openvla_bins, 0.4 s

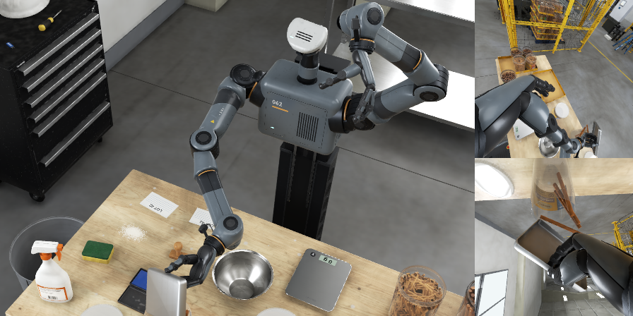R -187 317 1749, -84 4 -55, 3 100 3, 0, tips 16 40 122, 24 53 124, 6 53 124, -13 55 121. L 259 -142 1596, -69 71 12, -70 -70 13, 96, tips 17 13 122, 29 -106 123, 6 -107 125, -18 -107 121. Camera 2653, 4 -73 -68

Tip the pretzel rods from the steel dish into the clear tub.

136 129 134 122 119 138 0 128 128 128 128 128 128 128 127 128 128 129 129 128 128 128 128 128 128 255 128 128 128 128 128 128 128 128 128 128 128 128
